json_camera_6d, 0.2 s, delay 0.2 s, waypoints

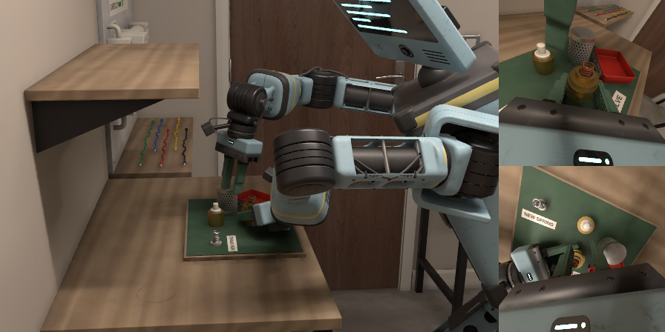R -41 48 1459, -17 96 22, -64 -28 72, 32. L 7 113 1485, -54 14 83, 82 -16 55, 49. Base. Camera 1423, 0 -96 -29
{"right": {"position": [-0.041, 0.048, 1.459], "rotation": [-0.752, 0.017, -0.659, -0.636, -0.281, 0.719], "gripper": 0.032}, "left": {"position": [0.007, 0.113, 1.485], "rotation": [-0.215, -0.976, 0.028, 0.816, -0.164, 0.554], "gripper": 0.049}, "base": [0.000, 0.000, 0.000]}

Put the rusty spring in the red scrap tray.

{"right": {"position": [0.000, 0.046, 1.465], "rotation": [-0.819, -0.215, -0.533, -0.465, -0.296, 0.834], "gripper": 0.032}, "left": {"position": [0.007, 0.113, 1.484], "rotation": [-0.216, -0.976, 0.026, 0.813, -0.165, 0.558], "gripper": 0.039}, "base": [0.000, -0.001, 0.000]}
